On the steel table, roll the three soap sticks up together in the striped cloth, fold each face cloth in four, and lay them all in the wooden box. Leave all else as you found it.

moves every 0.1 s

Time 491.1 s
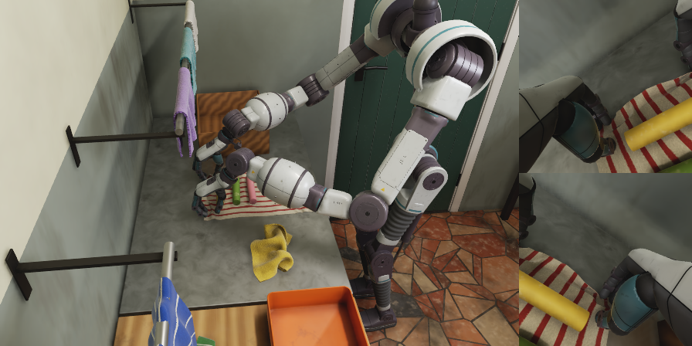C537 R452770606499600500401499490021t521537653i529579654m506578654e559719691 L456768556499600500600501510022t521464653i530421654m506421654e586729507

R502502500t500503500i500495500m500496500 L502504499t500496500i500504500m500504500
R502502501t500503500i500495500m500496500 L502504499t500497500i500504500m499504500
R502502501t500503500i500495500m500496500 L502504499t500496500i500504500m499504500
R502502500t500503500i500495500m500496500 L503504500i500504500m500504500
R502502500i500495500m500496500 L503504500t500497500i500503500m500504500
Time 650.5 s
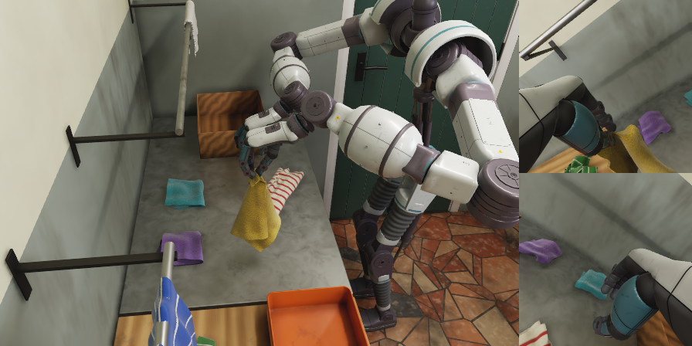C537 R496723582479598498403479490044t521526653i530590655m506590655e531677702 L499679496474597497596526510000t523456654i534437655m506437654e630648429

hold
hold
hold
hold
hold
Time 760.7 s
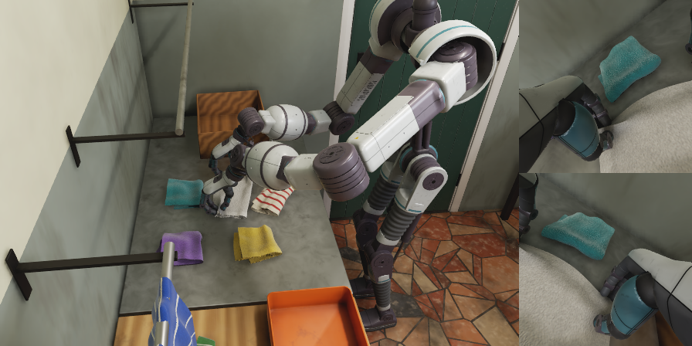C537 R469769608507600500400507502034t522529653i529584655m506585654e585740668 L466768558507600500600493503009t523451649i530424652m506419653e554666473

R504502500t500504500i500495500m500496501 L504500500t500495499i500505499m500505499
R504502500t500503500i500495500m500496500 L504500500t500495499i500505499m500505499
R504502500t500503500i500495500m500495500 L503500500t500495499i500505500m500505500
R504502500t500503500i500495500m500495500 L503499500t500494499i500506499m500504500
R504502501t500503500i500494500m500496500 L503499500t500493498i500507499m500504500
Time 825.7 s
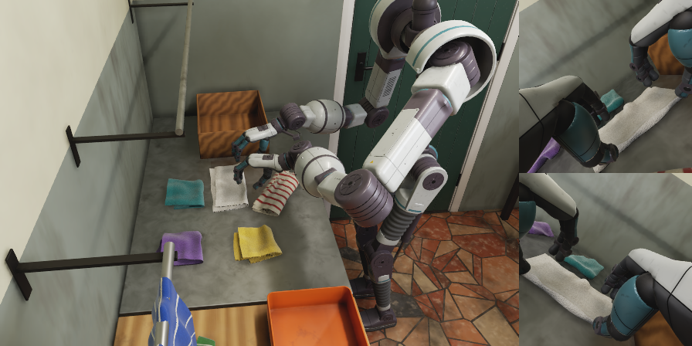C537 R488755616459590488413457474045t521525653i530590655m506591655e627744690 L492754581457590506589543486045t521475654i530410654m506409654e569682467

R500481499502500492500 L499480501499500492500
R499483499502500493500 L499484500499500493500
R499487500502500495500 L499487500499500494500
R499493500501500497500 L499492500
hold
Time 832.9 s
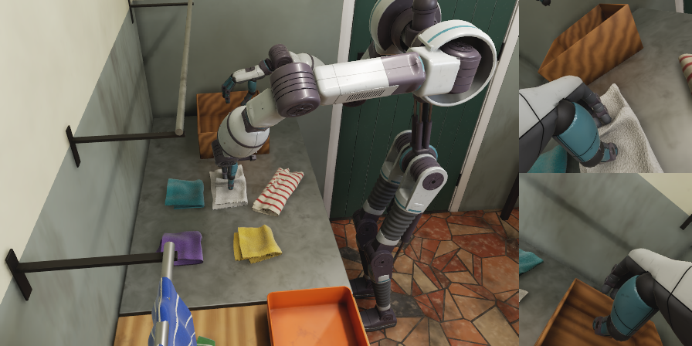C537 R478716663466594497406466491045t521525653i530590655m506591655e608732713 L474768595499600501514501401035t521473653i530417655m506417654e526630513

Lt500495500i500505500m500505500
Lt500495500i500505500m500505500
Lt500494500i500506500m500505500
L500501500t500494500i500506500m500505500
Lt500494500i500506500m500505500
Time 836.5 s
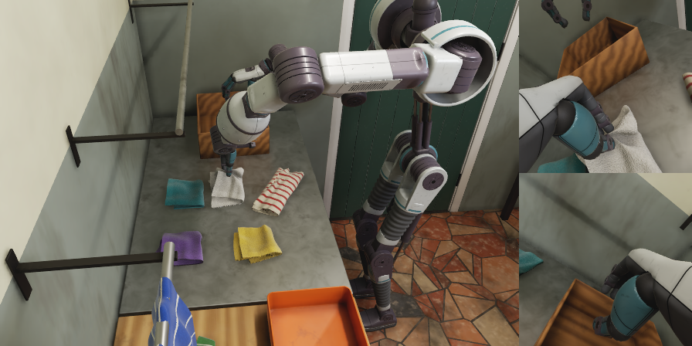C537 R478716663466594497407466491045t521525653i530590655m506591655e608731713 L473753595499600503514503401005t520461654i529436655m506436656e527619511

hold
hold
L499499500
hold
hold
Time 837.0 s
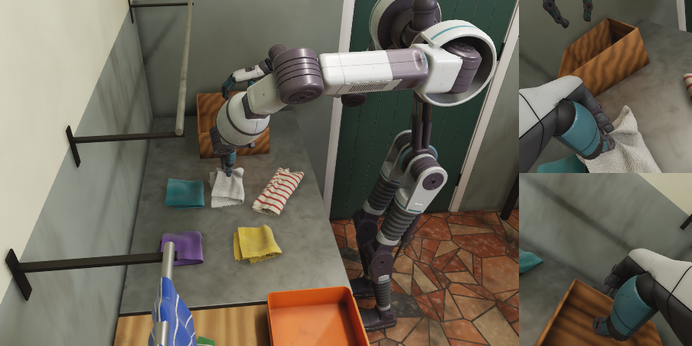C537 R477716663466594497406466491045t521525653i530590655m506591655e608731713 L473753595500600504515504401005t520461654i529436655m506436656e527619510

hold
hold
L499493500500498501500
L497485500501496501500
L495476500502493500500
L496474500502491500500
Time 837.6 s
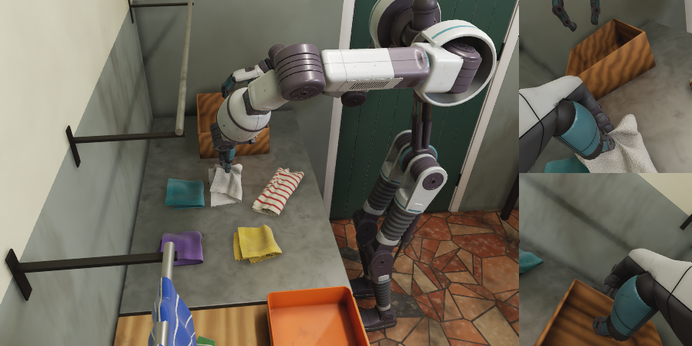C537 R477716663466594497407466491045t521525653i530590655m506591655e608731713 L472748596499600505520505402005t520461654i529436655m506435656e528615509

L494472500502490501500
L494473500502490501500
L494477500502489500500
L493482500502488500500
L494488500502487501500
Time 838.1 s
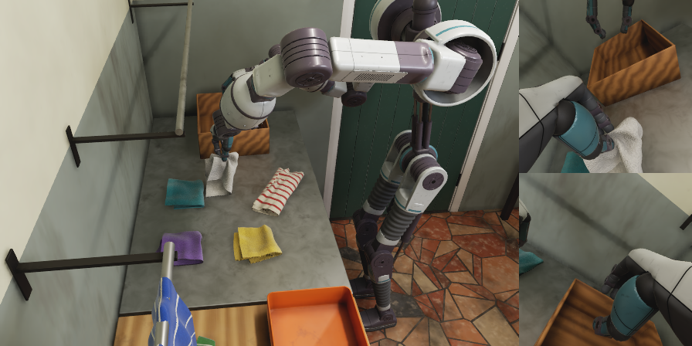C537 R478716663466594497407466491045t521525653i530590655m506591655e608731713 L469735596497600508539508408005t518461654i529437655m506435656e531604506

L493491500502487501500
L494493500501485501500
L493493500501484502500
L494494501501483502500
L494495500502482501500
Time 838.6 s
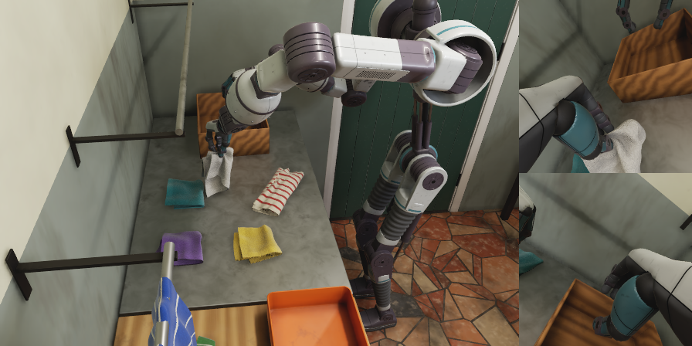C537 R477716663466594497406466491045t521525653i530590655m506591655e608731713 L465731596492599508563511423005t517461654i529437655m506435656e532601504

L494495500502481501500
L493496500501481502500
L494497501501481502500
L494497501501481502500e498508498
L495498500501482502500e498515493
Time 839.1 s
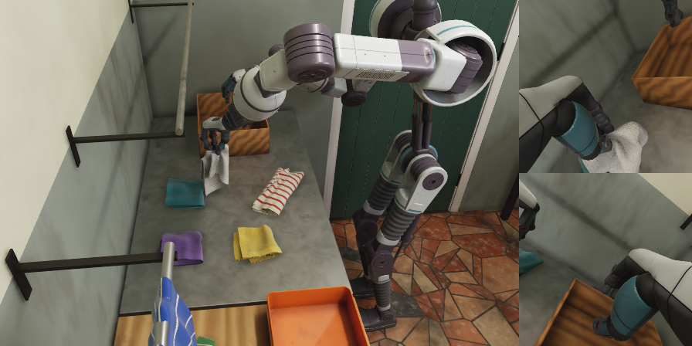C537 R478716663466594497406466491045t521525653i530590655m506591655e608732713 L461729596487599508585515449005t515461653i529438655m506434656e532602504

L495499500500483502500e498521491
L495499500500483502500e499524491
L495500500500484502500e499527493
L495501501501484502500e498530494
L495503501500484503500e497531497
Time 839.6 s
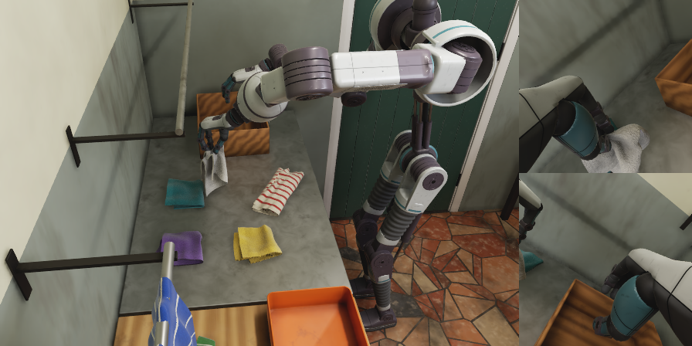C537 R478716663466594497407466491045t521525653i530590655m506591655e608731713 L458728596482598504596518477004t513461653i529439654m506434656e531614500

L495503501500484503500
L495502501500484503500
L495502502500486503500
L497503502500488503500
L497502502500490503500
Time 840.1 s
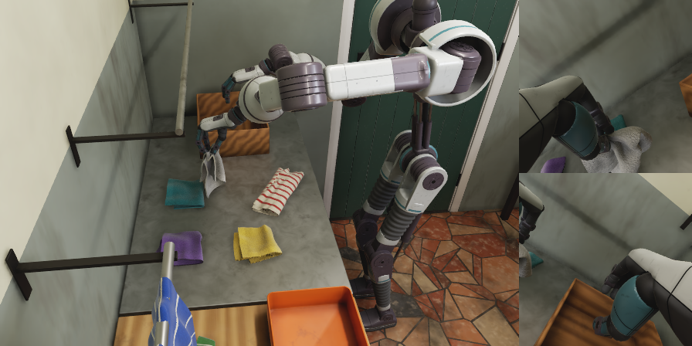C537 R478716663466594497406466491045t521525653i530590655m506591655e608732713 L455730597477597499597523503004t512461653i529440654m506434657e529624504

L498502501499492502500
Le497500508
hold
hold
hold
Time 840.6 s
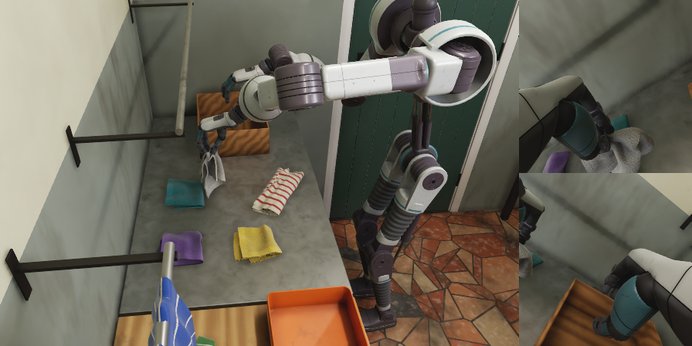C537 R477716663466594497406466491045t521525653i530590655m506591655e608732713 L455730597476597497596525510003t512461653i529440654m506434657e528625507

hold
hold
hold
L500500500500499500500
Rt500501500i500498500m500498500 L500499500
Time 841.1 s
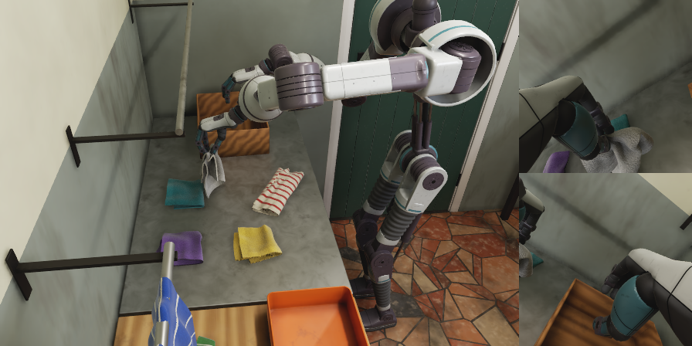C537 R477716663466594497406466491045t521525653i530590655m506591655e608732713 L455730597476597497596525510003t512461653i529440654m506434657e528625507

R499497498497500499500t500502500 L501497499
R498494495494500498500t501508499i500494499m500497499 L501493498
R497491492490499497500t499500500i500499500m500499500 L502490498
R497489490488499497500t500499500 L503488498
R496488489486500497500 L504486497e503488495
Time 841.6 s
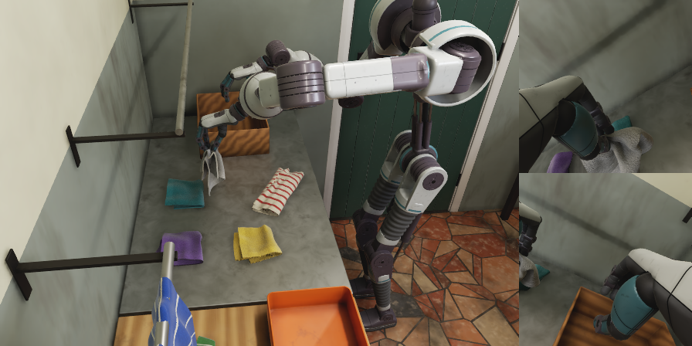C537 R476712658470594482405469495040t521528653i530588655m506588655e605732711 L456725596476597497596525510003t512461653i529440654m506434657e528622505

R496488487484499496500 L504484496e503486494
R495488485483499496500 L504482495e504486492
R495489484483499496500 L505483495e505487491
R494491482483500496500 L504481494e505486491
R494492482483500496500 L505481494e506486491
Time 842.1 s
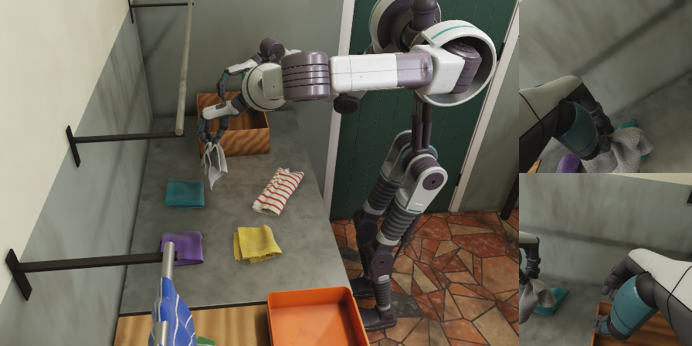C537 R474706649477586454403476503040t522527653i530588655m506588655e599735703 L458716593475597497596525510003t512461653i529440654m506434657e531615502

R495498481484500496500 L506484495e506488491
R495498481484500498500 L505482494500500500500e506487491
R495500479484500498500 L507483493e507487490
R495503476484500497500 L508482491e508487488
R493501472484500498500 L507477489e510484486
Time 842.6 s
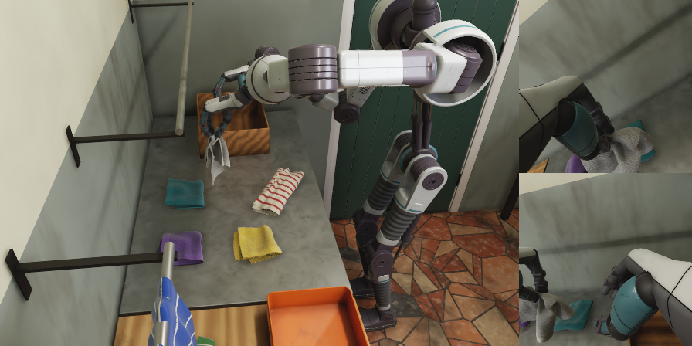C537 R471705637482570431402483508040t522527653i530588655m506588655e598740690 L462706589475597497596525510003t512461653i529440654m506434657e534609496

R494504469483500498500 L509480488e510485486
R494505467483501498500 L510481488e511486485
R493502467483501498500e504507476 L509478487e512485484
R494502467484501498500e504504489 L509479487e513485485
R495505470485501498500e505502496 L509483487e512488485
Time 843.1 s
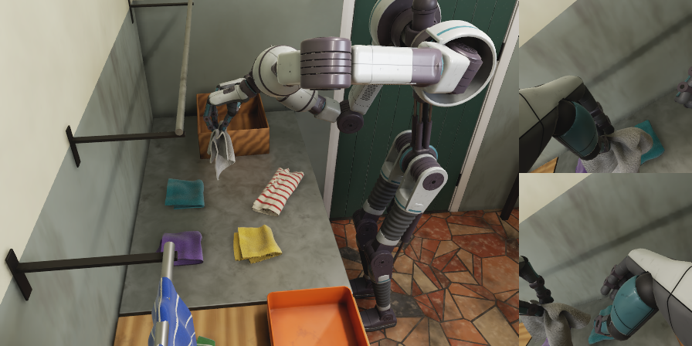C537 R468706618484547413401490513040t522527653i530588655m506588655e599744677 L467696582476597497596525510003t512461653i529440654m506434657e540601488

R495504472486501499500e504501500 L508483489e512489487
R495502475488500499500e502500503 L507484490e511490488
R497503480491500499500e501500502 L506489492e508492491
R497502486493501499500e501500501 L504492494
R499501493
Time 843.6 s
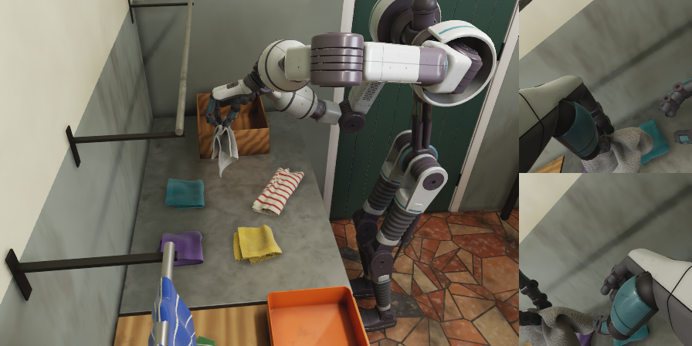C537 R466706607484531406401495516040t522527653i530588655m506588655e600744677 L470690578476597497596525510003t512461653i529440654m506434657e545596483

L501498500
R500501500
L500500500
hold
hold
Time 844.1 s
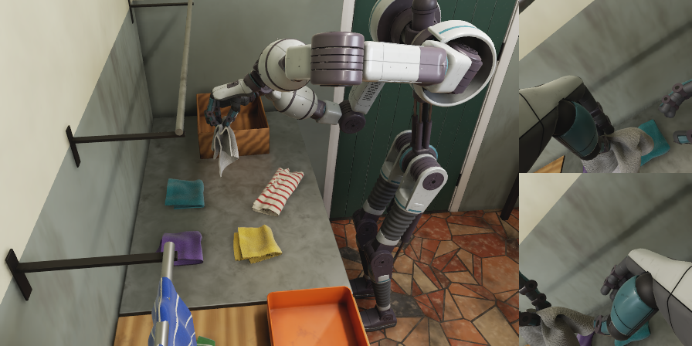C537 R466707607483531406401495516040t522527653i530588655m506588655e601744677 L470690578476597497596524510003t512461653i529440654m506434657e546596482

hold
L500500499
hold
hold
hold
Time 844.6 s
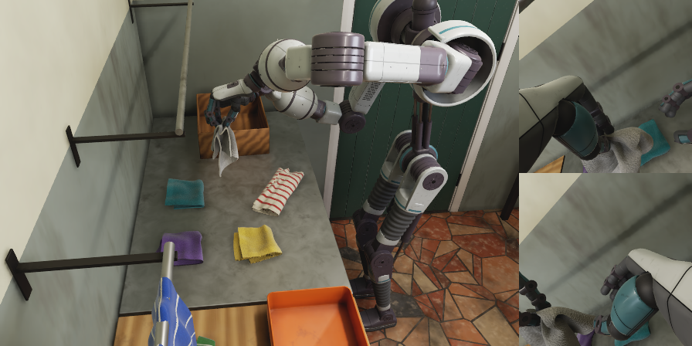C537 R466707607483531406401495516040t522527653i530588655m506588655e601744677 L470690578476597497596524510003t512461653i529440654m506434657e546596482

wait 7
R500500497500499500500
R500501493500497500500
R499502490500496499500
R499502488500496499500
R500501486500495499500
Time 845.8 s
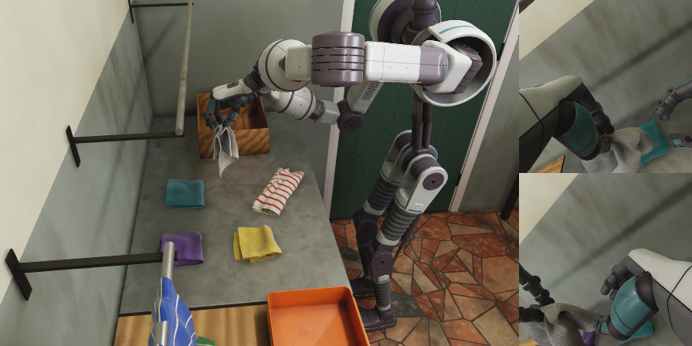C537 R466707603488531406401496511040t522527653i530588655m506588655e598743677 L470690578476597497596524510003t512461653i529440654m506434657e546596482

R500502485500495499500
R500502486500495499500
R500502487500496499500
R500501488500496500500
R501501487500496500500
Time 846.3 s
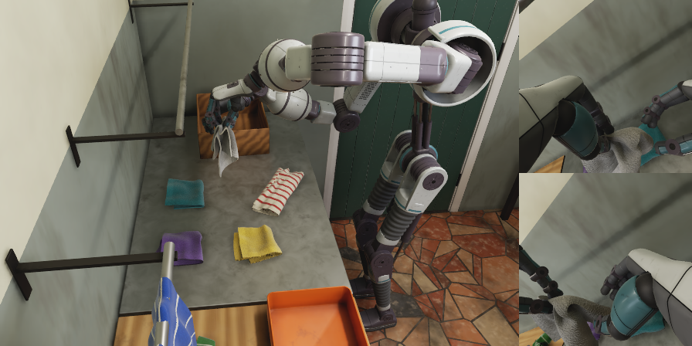C537 R466708596497531405400497502040t522527653i530588655m506588655e594742677 L470690578476597497596524510003t512461653i529440654m506434657e546596482

R501501488500496499500
R500500489500497499500
R500500491500498500500
R500501493500498500500
R500501496
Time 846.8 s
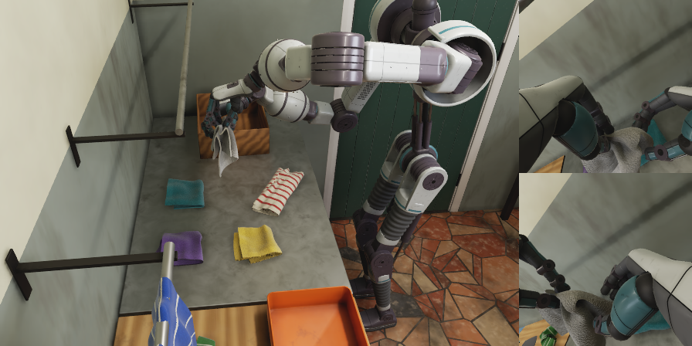C537 R467709591502531405400498497040t522527653i530588655m506588655e591742676 L470690578476597497596524510003t512461653i529440654m506434657e546596482

R500500499
hold
hold
Rt500503500i500496500m500496500
Rt500504500i500495500m500494500
R500500499t500504500i500494500m500494500
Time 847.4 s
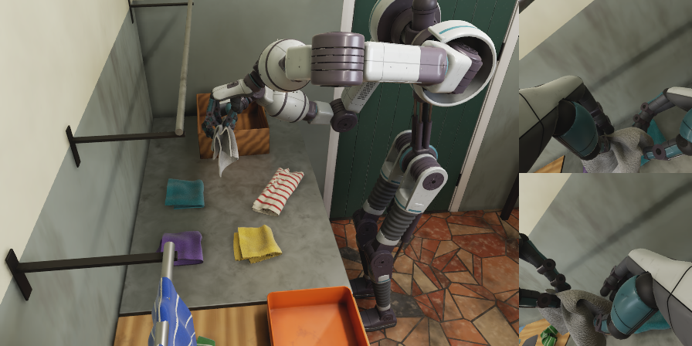C537 R467709590502531405400498497033t522530653i530584655m506584655e591741676 L470690578476597497596524510003t512461653i529440654m506434657e546596482

Rt500503501i500494500m500494500
Rt500503501i500494500m500494500
Rt500504500i500494500m500494500
Rt499506500i500494500m500494500
Rt499506500i500494500m500494500
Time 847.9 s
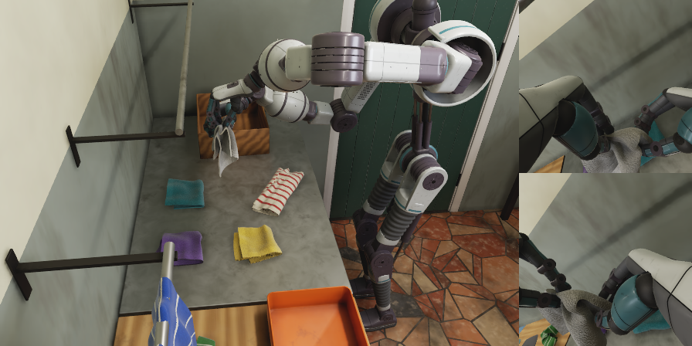C537 R467709590502531405400498497017t521537654i530574655m506574655e591741675 L470690578476597497596524510003t512461653i529440654m506434657e546596482

Rt500506500i500494500m500494500
Rt500506500i500494500m500494500
Rt500506500i500494500m500494500
Rt500506499i500493499m500494499
Rt500508499i500493499m500493499
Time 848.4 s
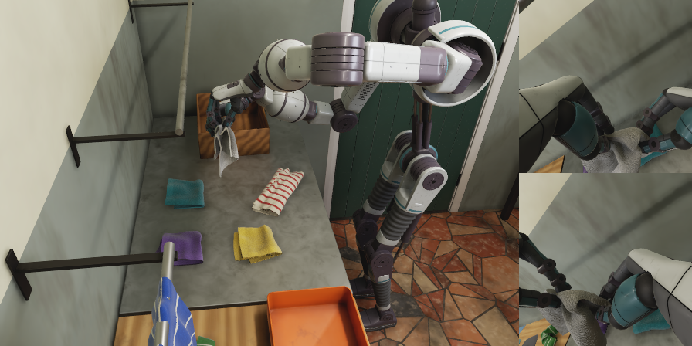C537 R467709590502531405400498497004t521542654i530567655m506566655e591741675 L470690578476597497596524510003t512461653i529440654m506434657e546596482

Rt500504499i500494499m500497499
Rt501513496i500492497m500496498
Rt503523492i499486494m500493496
Rt504530489i499482492m501491495
hold
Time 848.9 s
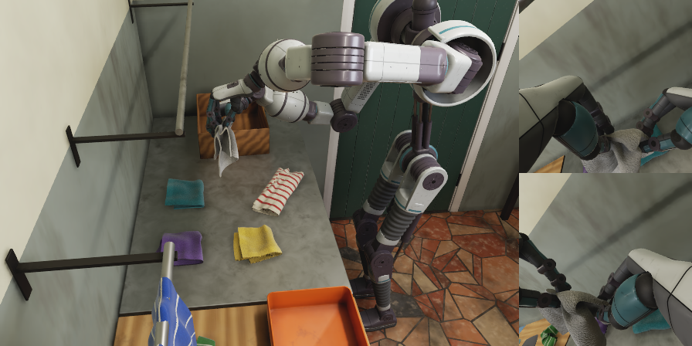C537 R467709590502531405400498497001t521543654i532565655m506565655e591741675 L470690578476597497596524510003t512461653i529440654m506434657e546596482

hold
R501500499
Ri496483493
R501500499
hold
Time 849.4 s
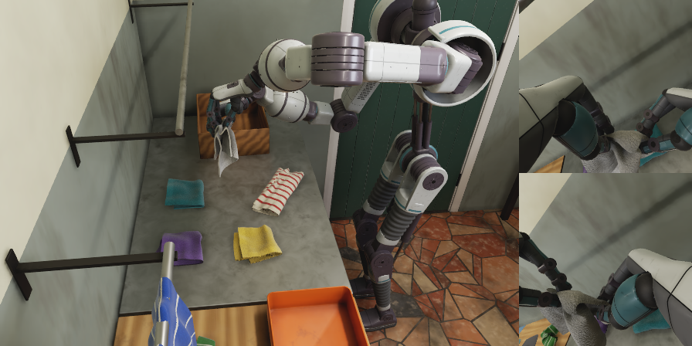C537 R467709590502531405400498497001t520543654i530565655m506564655e591742675 L470690578476597497596524510003t512461653i529440654m506434657e546596482

hold
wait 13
R500499500503500500500 L500501499503500500500
R500497501506500501500 L500502498506500501500
R500495501509501501500 L500503495509500501500
R500495501510501501500 L500505495511500501500
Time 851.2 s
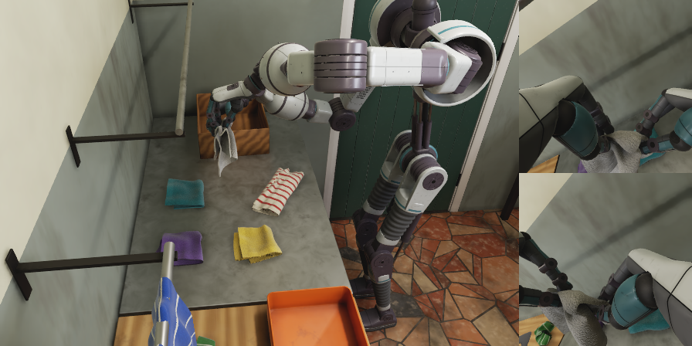C537 R467708590502538407400497497001t520543654i529565655m506564655e589740677 L470690577475597504596524512003t511461653i529440654m506434657e548599478

R500494501512500502500 L501506494513500501500
R500494501514500502500 L501506494514500501500e515519475
R499493502516500502500 L500507493515500501500e517521474
R500493502516501502500 L500508493516500501500e518525474
R500493502516501502500 L500509492517500501500e519528474
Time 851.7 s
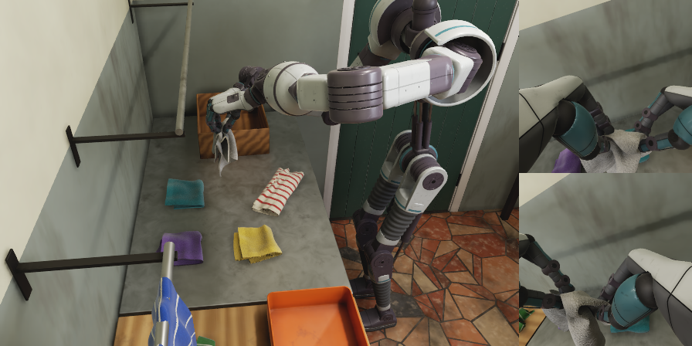C537 R467706592499560420400495497001t521543654i529565655m506564655e580736682 L470693575474592528596521517003t511461653i529440654m506434657e555610465

R500493501516500502500 L500508493517501502500
R499493501515500502500 L501507493515500502500
R500494501514501502500 L501507493514500501500
R500495501513501501500 L500506495513500501500
R500496501512500501500 L500506496512500501500
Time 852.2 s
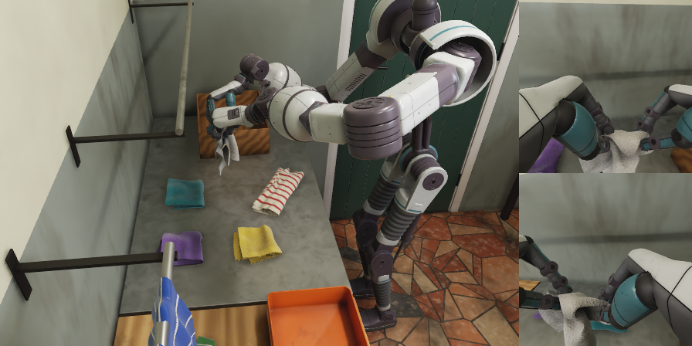C537 R467704593496579439400492497001t521543654i529565655m506564655e570730684 L470696573473581552596518522003t511461653i529441654m506434657e565624455

R500496501509500501500 L501505497510500501500
R500497501506500501500 L500504497507500501500
hold
L500500500
Le500497500
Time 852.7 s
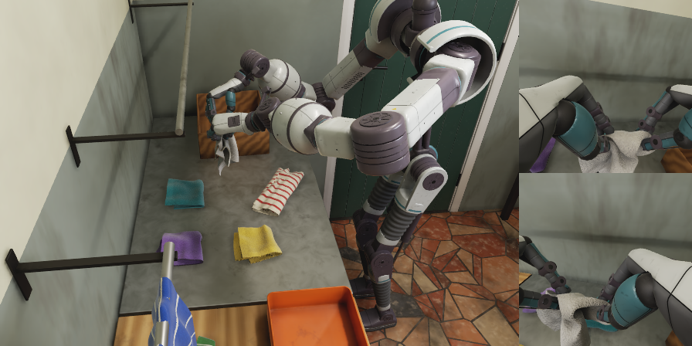C537 R467703594494584446400491496001t521543654i529565655m506564655e567727685 L470698573473575560596516523003t511461653i529441654m506434657e568630452

hold
hold
R500501499501500500500
L500499499t512476493i500509496m500509495
R500499500 L500498499501500500500t511492498i501489502m499495498
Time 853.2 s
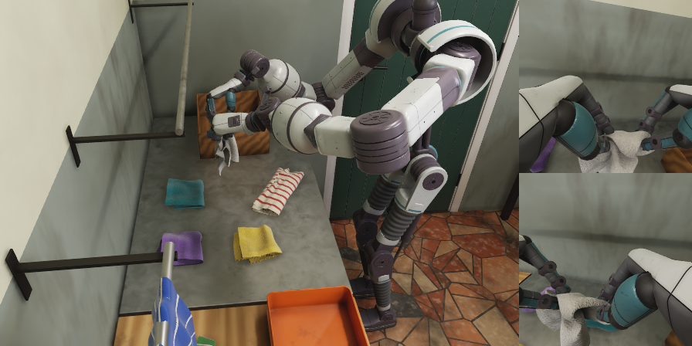C537 R467703594495585447400491496001t521543654i529565655m506564655e566727685 L470698573473575560596516524003t511461653i529441654m506434657e568630452

R500499501501500500500 L500498499t510508501i501475502m500485499
L500498499t508514500i501473500m500482499
R500499501502500501500 L500497498t503517501i500479499m501485499
R500499502503500501500 L500497498501500500500t501508500i500491499m500490499
R500499502503500501500 L501497497t500502500i500498500
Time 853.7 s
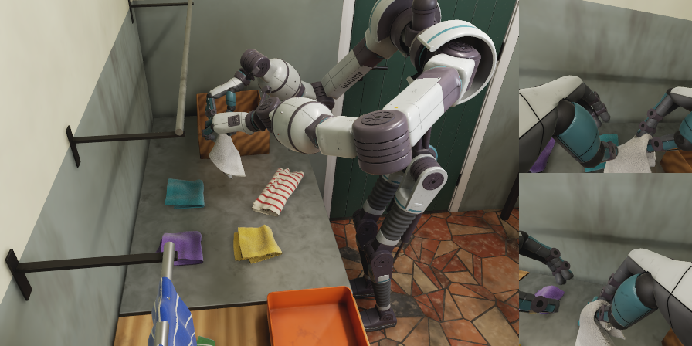C537 R467702594494586450401490496001t521543654i529565655m506564655e566726686 L470696572473575561596516524042t522474653i530410654m506412654e569629451

R500499502503500501500 L501498497502500500500m500498500
R500499502503500501500 L500498496
R500498502504500502500 L500499496502500501500
R500499502504500502500 L500499496502500501500
R500499502504500501500 L501501495502500500500
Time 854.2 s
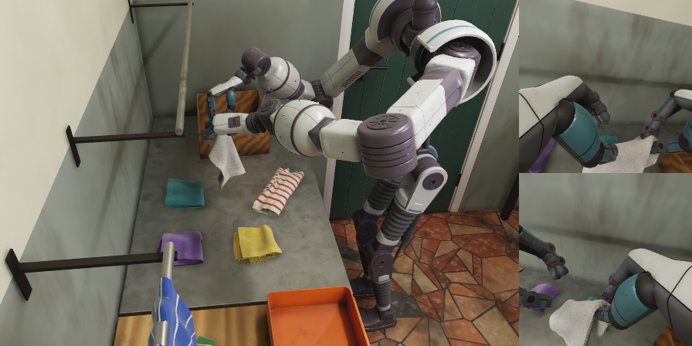C537 R466702596491589455401488495001t521543654i529565655m506564655e564725687 L470695570472572563596516524043t521474653i530411655m506410654e572631449

R500498502506499502500 L501501492503500500500
R500498503507499503500 L501503488505500500500
R500498504509500503500 L502507483508501500500e518512489
R500497504511500503500 L502510480509501501500e522516487
R500496505512499504500 L502512478510501501500
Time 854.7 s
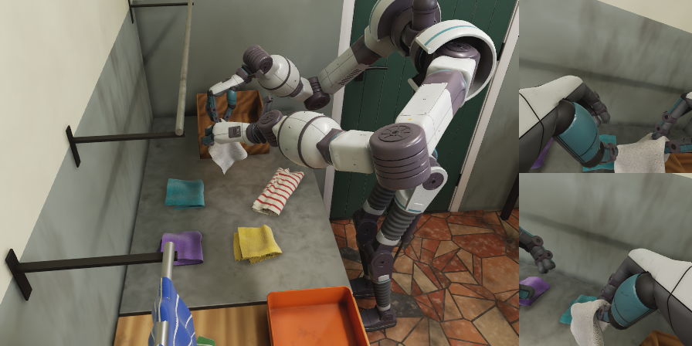C537 R466701598487594468402484493001t521543654i529565655m506564655e560721689 L471697564473565571596514525043t521474653i530411655m506410654e579636444

R499497505511499504500 L502515479511501500500
R500498504510499504500 L502515484511501500500
R500498503509499503500 L501515489510501501500
R499498503507500503500 L500517494509501501500
R500499502506500502500 L500520498509501500500
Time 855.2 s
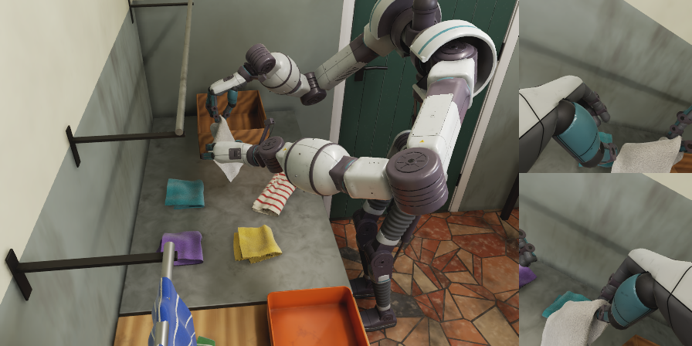C537 R466700601481597484403479488001t521543654i529565655m506565655e557717691 L472705557474552582596509525043t521474653i530411655m506410654e589650441

R500500501506499502500 L500524501509501500500
R500499501505498502500 L500526501509501501500
R500499501504499502500 L500529502509501501500
R500498501504499502500 L500528502508500501500
R500499500504499501500 L500527502507500501500
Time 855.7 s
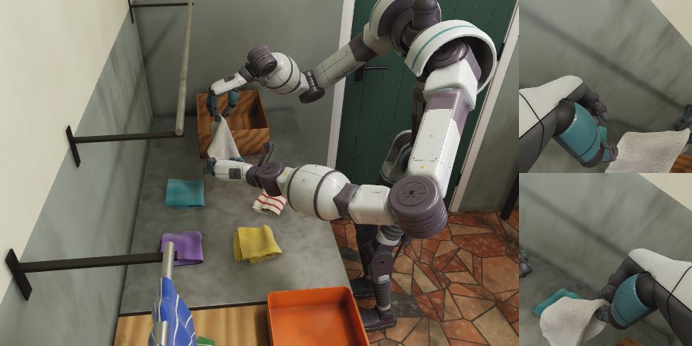C537 R466700602477597493404477484001t521543654i529565655m506565655e555715692 L472718558476538589597506523043t521474653i530411655m506410654e595673445

R501500500503499501500 L500525502506500500500
R501501500502499501500 L500520503505500500500
L500514502504500501500
L500508501
hold
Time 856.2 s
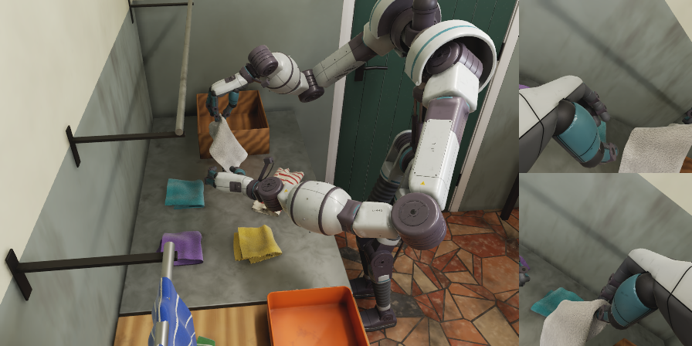C537 R466700602476597496405476482001t521543654i529565655m506565655e554715692 L472726559476531592597505523043t521474653i530411655m506410654e601688450

R500499500
L500501501
hold
hold
hold
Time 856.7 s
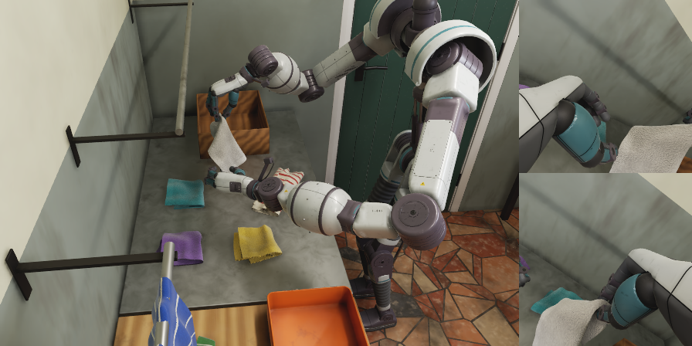C537 R466700602476597496405476482001t521543654i529565655m506565655e554714692 L472726559476531592597505523043t521474653i530411655m506410654e601688450

hold
hold
hold
hold
hold
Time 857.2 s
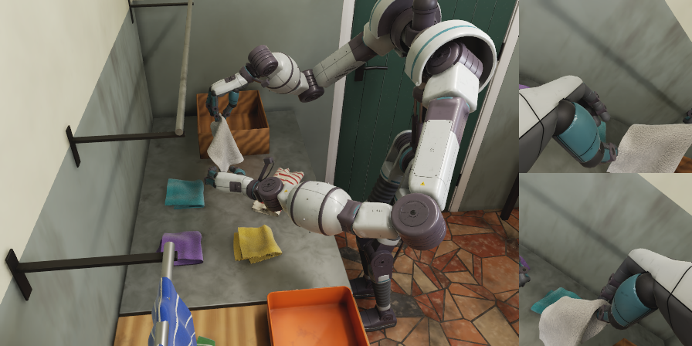C537 R466700602476597496405476482001t521543654i529565655m506565655e554714692 L472726559476531592597505524043t521474653i530411655m506410654e601688450

hold
hold
hold
hold
hold
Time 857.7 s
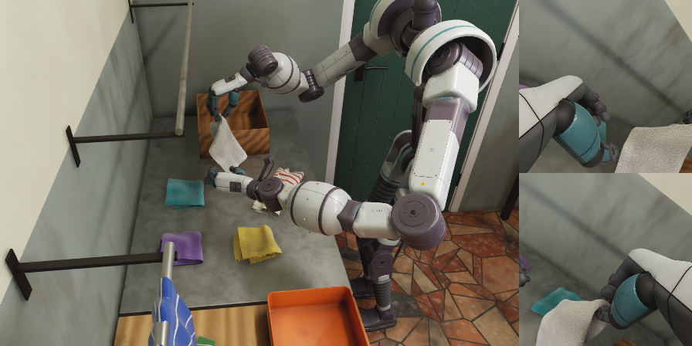C537 R466700602476597496405476482001t521543654i529565655m506565655e554714692 L472726559476531592597505524043t521474653i530411655m506410654e601688450

hold
L500500501
hold
hold
hold
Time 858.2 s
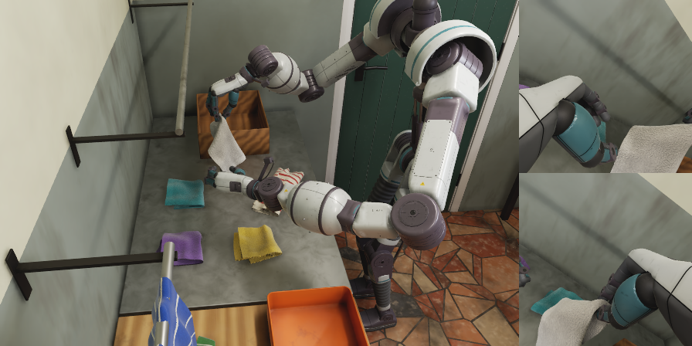C537 R466700602476597496405476482001t521543654i529565655m506565655e554714692 L471726560476531592597505524043t521474653i530411655m506410654e600688450

hold
hold
hold
hold
hold
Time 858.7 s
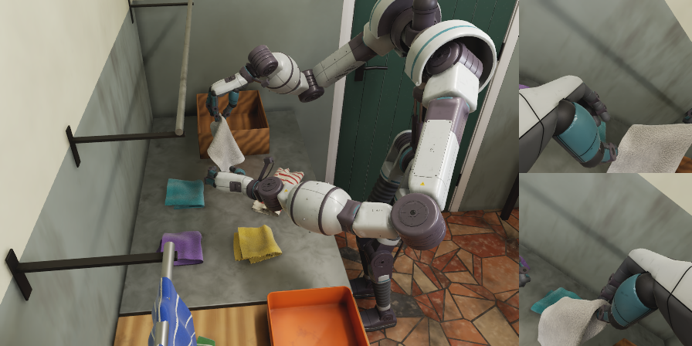C537 R466700602476597496405476482001t521543654i529565655m506565655e554714692 L472726560476531592597505524043t521474653i530411655m506410654e600688450

hold
hold
hold
hold
hold
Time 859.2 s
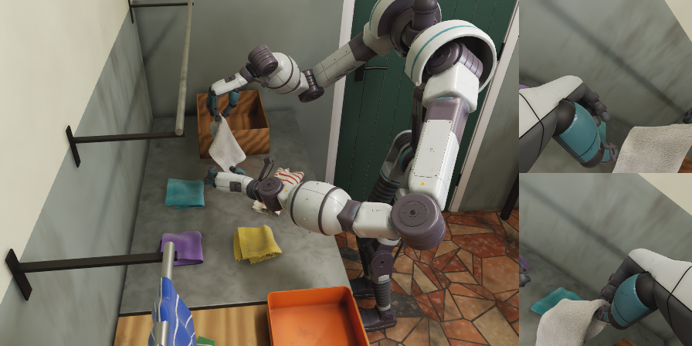C537 R466700602476597496405476482001t521543654i529565655m506565655e554714692 L472726560476531592597505524043t521474653i530411655m506410654e600688450

hold
hold
hold
hold
hold
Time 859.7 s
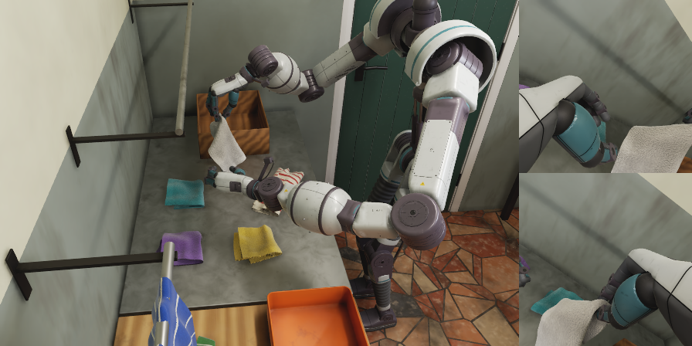C537 R466700602476597496405476482001t521543654i529565655m506565655e554714692 L472726560476531592597505524043t521474653i530411655m506410654e600688450

hold
hold
hold
hold
hold
